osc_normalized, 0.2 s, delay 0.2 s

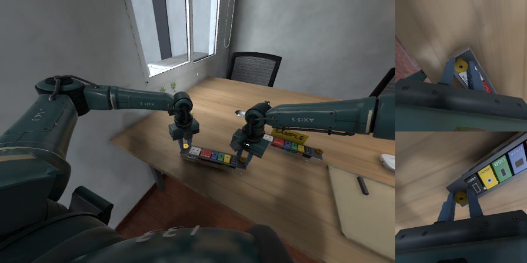R 478 3 807, 0 0 -100, 26 97 0, 25. L 453 246 807, 0 1 -100, 78 -63 -1, 25. Base. Head 24 40. Camera 107 35 1228, 70 31 -64, 41 -91 0

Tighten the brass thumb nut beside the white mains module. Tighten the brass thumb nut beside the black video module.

[0.001, 0.001, 0.000, 0.015, 0.005, -0.684, 0.66, 0.000, 0.000, 0.000, -0.007, 0.007, -0.683, 0.64, 0.000, 0.000, 0.000, 0.000, 0.000]
